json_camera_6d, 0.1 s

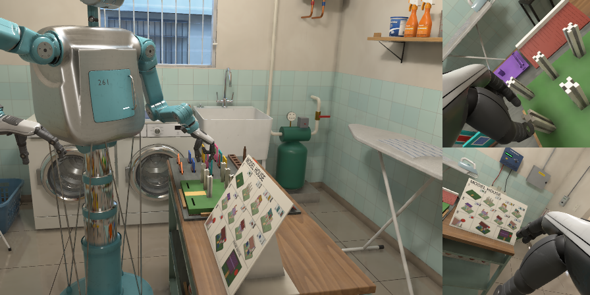R -478 23 1030, 30 84 46, 95 -21 -25, 96, tips 15 -12 123, 21 106 124, 4 106 125. L -74 51 1657, -8 96 26, -97 -2 -23, 19, tips 15 -23 124, 15 -71 126, 7 -43 73. Base. Camera 1450, 4 -96 -27
{"right": {"position": [-0.478, 0.023, 1.030], "rotation": [0.111, -0.508, 0.854, 0.947, -0.206, -0.246], "gripper": 0.096, "thumb": [0.015, -0.012, 0.123], "index": [0.021, 0.106, 0.124], "middle": [0.004, 0.106, 0.125]}, "left": {"position": [-0.074, 0.051, 1.657], "rotation": [0.214, 0.272, -0.938, -0.973, -0.022, -0.228], "gripper": 0.019, "thumb": [0.015, -0.023, 0.124], "index": [0.015, -0.071, 0.126], "middle": [0.007, -0.043, 0.073]}, "base": [0.000, 0.000, 0.000]}

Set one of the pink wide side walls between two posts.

{"right": {"position": [-0.478, 0.024, 1.030], "rotation": [0.112, -0.508, 0.854, 0.947, -0.206, -0.246], "gripper": 0.096, "thumb": [0.015, -0.012, 0.123], "index": [0.021, 0.106, 0.124], "middle": [0.004, 0.106, 0.125]}, "left": {"position": [-0.073, 0.031, 1.660], "rotation": [0.215, 0.273, -0.938, -0.973, -0.021, -0.229], "gripper": 0.019, "thumb": [0.015, -0.023, 0.124], "index": [0.015, -0.071, 0.126], "middle": [0.006, -0.044, 0.074]}, "base": [0.000, 0.000, 0.000]}
